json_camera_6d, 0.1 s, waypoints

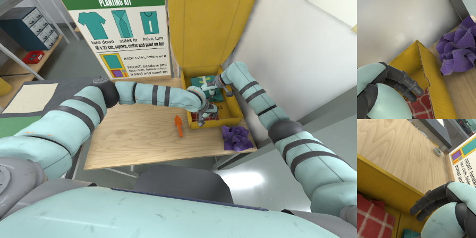R 141 -115 662, 1 51 86, -96 -23 14, 36, tips 13 15 104, 17 64 106, 3 64 105. L 144 -5 596, 1 50 86, -91 36 -20, 37, tips 13 -15 104, 18 -64 105, 4 -64 105. Base. Head 7 55. Camera 1411, -1 -51 -86
{"right": {"position": [0.141, -0.115, 0.662], "rotation": [-0.272, 0.831, -0.485, -0.962, -0.231, 0.145], "gripper": 0.036, "thumb": [0.013, 0.015, 0.104], "index": [0.017, 0.064, 0.106], "middle": [0.003, 0.064, 0.105]}, "left": {"position": [0.144, -0.005, 0.596], "rotation": [0.410, 0.787, -0.461, -0.912, 0.358, -0.200], "gripper": 0.037, "thumb": [0.013, -0.015, 0.104], "index": [0.018, -0.064, 0.105], "middle": [0.004, -0.064, 0.105]}, "base": [0.000, 0.000, 0.000], "head": [0.116, 0.968]}

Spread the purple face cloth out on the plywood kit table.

{"right": {"position": [0.140, -0.115, 0.660], "rotation": [-0.301, 0.823, -0.481, -0.954, -0.256, 0.159], "gripper": 0.036, "thumb": [0.013, 0.015, 0.104], "index": [0.018, 0.064, 0.106], "middle": [0.003, 0.064, 0.105]}, "left": {"position": [0.148, 0.011, 0.585], "rotation": [0.459, 0.766, -0.450, -0.888, 0.400, -0.225], "gripper": 0.037, "thumb": [0.013, -0.014, 0.104], "index": [0.018, -0.063, 0.104], "middle": [0.004, -0.064, 0.105]}, "base": [0.000, 0.000, 0.000], "head": [0.116, 0.968]}
